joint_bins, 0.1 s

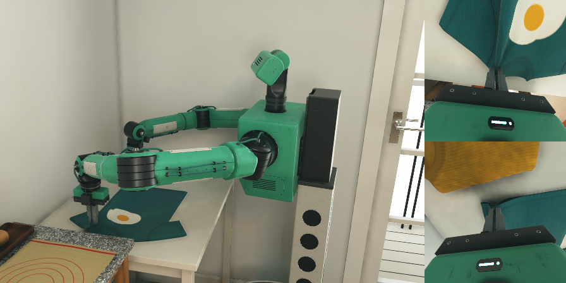R joints 80 16 -84 80 -100 91 -33, 643 -17 834, 1 0 -100, -99 -12 -1, 4. L joints 104 56 -117 97 96 -74 -45, 598 372 834, 0 0 -100, -99 -12 0, 4. Torso joints 540. Base. Camera -211 1498 1586, 30 -90 -32, -94 -33 3

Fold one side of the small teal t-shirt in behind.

131 128 130 129 131 131 129 8 131 129 131 129 130 123 128 3 128 128 128 128
